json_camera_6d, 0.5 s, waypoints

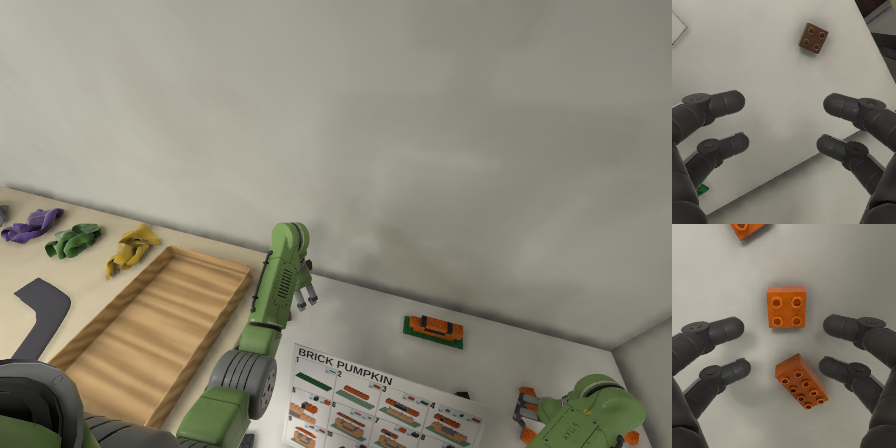R 516 522 675, 0 73 69, -77 -44 47, 55, tips 18 -35 135, 18 36 136, -18 35 136, -18 -35 135. L -112 219 818, 0 73 68, -54 -58 61, 55, tips 18 35 135, 18 -36 135, -18 -35 135, -18 35 135. Base. Camera 1622, 0 -73 -69
{"right": {"position": [0.516, 0.522, 0.675], "rotation": [-0.640, 0.529, -0.557, -0.768, -0.439, 0.466], "gripper": 0.055, "thumb": [0.018, -0.035, 0.135], "index": [0.018, 0.036, 0.136], "middle": [-0.018, 0.035, 0.136], "ring": [-0.018, -0.035, 0.135]}, "left": {"position": [-0.112, 0.219, 0.818], "rotation": [-0.842, 0.369, -0.393, -0.539, -0.577, 0.614], "gripper": 0.055, "thumb": [0.018, 0.035, 0.135], "index": [0.018, -0.036, 0.135], "middle": [-0.018, -0.035, 0.135], "ring": [-0.018, 0.035, 0.135]}, "base": [0.000, 0.000, 0.000]}

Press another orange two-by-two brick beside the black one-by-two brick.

{"right": {"position": [0.511, 0.538, 0.693], "rotation": [-0.640, 0.529, -0.558, -0.768, -0.438, 0.467], "gripper": 0.042, "thumb": [0.018, -0.032, 0.131], "index": [0.018, 0.031, 0.130], "middle": [-0.018, 0.032, 0.130], "ring": [-0.018, -0.032, 0.130]}, "left": {"position": [-0.112, 0.219, 0.818], "rotation": [-0.842, 0.370, -0.392, -0.539, -0.576, 0.614], "gripper": 0.055, "thumb": [0.018, 0.035, 0.134], "index": [0.018, -0.036, 0.136], "middle": [-0.018, -0.035, 0.135], "ring": [-0.018, 0.035, 0.135]}, "base": [0.000, 0.000, 0.000]}
